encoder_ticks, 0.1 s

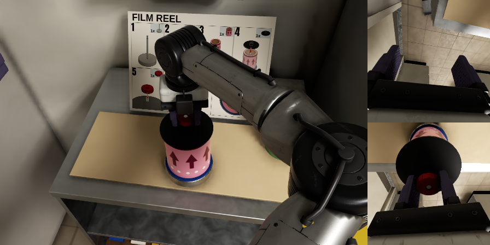R joints 102 38 -101 86 100 -87 -143, 592 -223 1111, 0 0 -100, 18 -98 0, 38. L joints 117 35 -100 91 113 -96 56, 536 172 1257, 0 0 -100, 0 -100 0, 94. Torso joints 381. Base. Camera 148 -312 1607, 64 14 -75, 15 -99 -5
3206,2480,896,3030,3181,1060,420,38,3384,2444,915,3086,3329,957,2683,94,381,0,0,2048

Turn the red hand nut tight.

3222,2476,870,3031,3195,1076,771,1,3385,2444,915,3087,3329,956,2683,94,381,0,0,2048
